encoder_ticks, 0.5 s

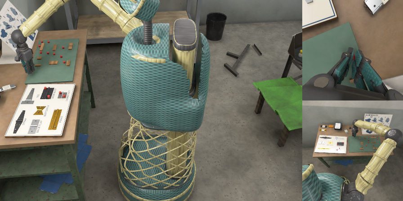R joints 124 30 42 94 -59 -62 -18, 806 -184 51, 0 0 -100, 87 -49 0, 8. Torso joints 502. Base. Camera -41 1354 1208, 4 -74 -67, -100 -5 0
3462,2387,2522,3115,1381,1337,1849,8,502,0,0,2048

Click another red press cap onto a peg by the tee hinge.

3499,2293,2533,3140,1439,1356,2079,5,501,0,0,2048
